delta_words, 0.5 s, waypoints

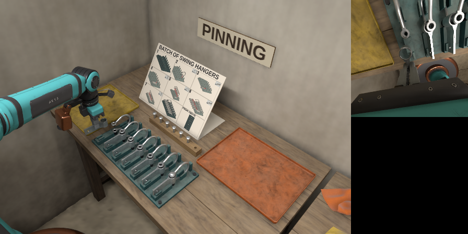R -328 794 851, -1 100 0, 66 0 -75, 4. Base. Camera 900, 0 66 75, 100 0 0

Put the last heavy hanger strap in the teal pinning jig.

R right 10 down 32 near 8 ccw 2 close 4 B500500500
